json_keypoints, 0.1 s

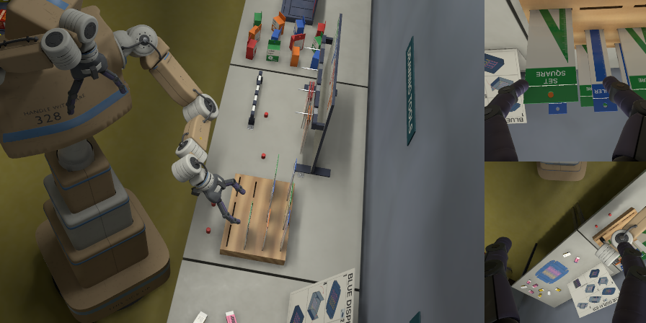R 253 48 593, 9 0 -100, 0 100 0, 126, tips 0 -74 146, 0 74 147. L 542 339 209, 46 54 -71, -75 66 1, 91, tips 0 54 146, 0 -54 147. Base. Camera 1239 -231 1729, -45 36 -82, 54 84 7
{"right": {"points": [242.1, 48.6, 712.3, 253.3, -24.7, 593.0, 253.3, 121.4, 592.7], "thumb": [0.0, -74.4, 146.1], "index": [0.0, 73.6, 146.7]}, "left": {"points": [486.0, 274.9, 293.6, 500.1, 376.1, 209.6, 583.4, 302.2, 208.3], "thumb": [0.0, 54.4, 146.0], "index": [0.0, -53.6, 147.0]}, "base": [0.0, 0.0, 0.000]}

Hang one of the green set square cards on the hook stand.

{"right": {"points": [241.9, 48.6, 712.4, 253.1, -24.5, 593.0, 253.1, 121.6, 592.8]}, "left": {"points": [500.6, 261.2, 286.0, 515.5, 361.8, 201.3, 598.5, 287.0, 200.7], "thumb": [0.0, 54.6, 146.0], "index": [0.0, -53.5, 146.9]}, "base": [0.1, 0.1, 0.000]}
